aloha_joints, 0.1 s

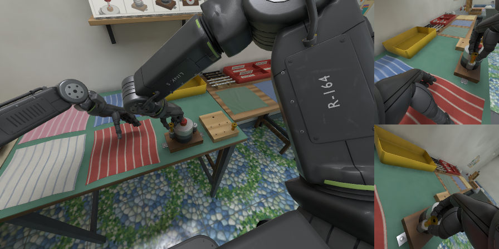R joints 134 7 -135 107 -76 78 -40, 484 -96 110, 0 -1 -100, 48 -88 1, 15, tips 11 24 105, 20 52 105, 5 51 105, -8 36 47, -19 35 42. L joints 90 34 -90 81 114 -64 15, 536 51 85, -52 -23 -83, -72 63 28, 81, tips 13 10 103, 18 -89 104, 3 -90 105, -11 -90 102, -24 -88 86. Torso joints 594. Base. Head -20 45. Camera 130 -27 467, 66 -24 -71, -34 -94 0
[1.565, 0.589, -1.567, 1.417, 1.981, -1.123, 0.259, 1.00, 0.013, 0.010, 0.103, 0.018, -0.089, 0.104, 0.003, -0.090, 0.105, -0.011, -0.090, 0.102, -0.024, -0.088, 0.086, 2.342, 0.117, -2.352, 1.859, -1.334, 1.354, -0.692, 0.19, 0.011, 0.024, 0.105, 0.020, 0.052, 0.105, 0.005, 0.051, 0.105, -0.008, 0.036, 0.047, -0.019, 0.035, 0.042, 0.594, 0.000, 0.000, 0.000, -0.350, 0.784]

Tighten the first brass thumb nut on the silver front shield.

[1.565, 0.590, -1.567, 1.417, 1.981, -1.123, 0.259, 1.00, 0.013, 0.010, 0.103, 0.018, -0.089, 0.104, 0.003, -0.090, 0.105, -0.011, -0.090, 0.102, -0.024, -0.088, 0.086, 2.342, 0.117, -2.352, 1.855, -1.332, 1.354, -0.698, 0.22, 0.011, 0.023, 0.105, 0.020, 0.054, 0.106, 0.004, 0.053, 0.105, -0.008, 0.036, 0.047, -0.018, 0.035, 0.042, 0.594, 0.000, 0.000, 0.000, -0.349, 0.783]
